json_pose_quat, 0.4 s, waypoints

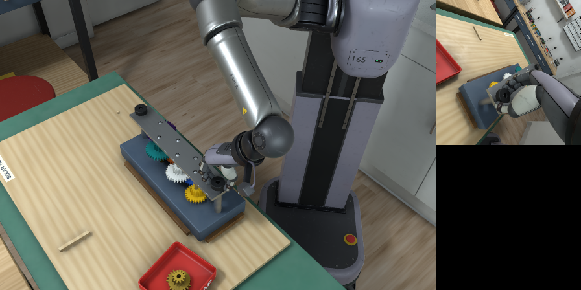R 455 -305 1011, 0 0 -100, -41 -91 0, 26, tips 13 20 104, 19 59 106, 5 58 105, -9 37 47. Base. Camera 1011 -240 1730, -67 -8 -74, -13 99 1
{"arm": {"position": [0.455, -0.305, 1.011], "rotation": [0.002, 0.977, -0.211, -0.002], "gripper": 0.026, "thumb": [0.013, 0.020, 0.104], "index": [0.019, 0.059, 0.106], "middle": [0.005, 0.058, 0.105], "ring": [-0.009, 0.037, 0.047]}, "base": [0.000, 0.000, 0.000]}

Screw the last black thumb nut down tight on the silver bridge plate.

{"arm": {"position": [0.455, -0.307, 1.011], "rotation": [0.001, 0.977, 0.215, -0.002], "gripper": 0.034, "thumb": [0.012, 0.016, 0.104], "index": [0.020, 0.063, 0.106], "middle": [0.005, 0.062, 0.105], "ring": [-0.009, 0.036, 0.049]}}
